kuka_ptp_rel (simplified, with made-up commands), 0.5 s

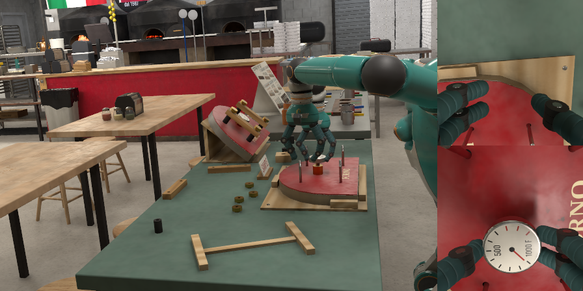R joints 115 30 -76 94 -84 89 89, 430 65 93, 0 0 -100, -100 1 0, 46, tips 0 -31 145, 12 32 146, -12 32 146. L joints 114 88 -81 115 -73 88 45, 443 283 155, 0 0 -100, 99 -12 0, 40, tips 0 29 145, 12 -28 146, -12 -28 146. Torso joints 420. Base. Camera 267 1682 522, 28 -93 -22, -96 -27 -8

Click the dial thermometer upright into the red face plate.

R: PTP_REL {A1 -1.35, A2 -0.60, A3 -1.02, A4 -0.64, A5 -1.09, A6 -0.98, A7 -0.48}
R: GRIP(31.5)
L: PTP_REL {A1 -0.01, A2 -0.09, A3 -0.02, A4 -0.21, A5 0.00, A6 0.02, A7 -0.12}
L: GRIP(39.9)
